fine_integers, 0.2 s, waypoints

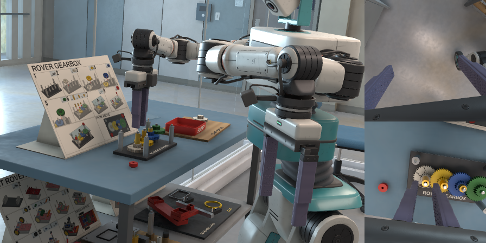R 437 -230 954, 0 0 -100, -63 -77 0, 28. L 314 517 994, 0 0 -100, 0 -100 0, 128. Base. Camera 756 1340 1351, -27 -93 -23, -96 26 8
43673,-22958,95359,29593,-10546,5,2766,31372,51666,99385,31414,-6,-2,12800,0,0,0

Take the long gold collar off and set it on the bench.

43674,-22959,94659,29584,-10586,1,2766,31368,51655,99398,31416,-5,-2,12800,-16,-2,0
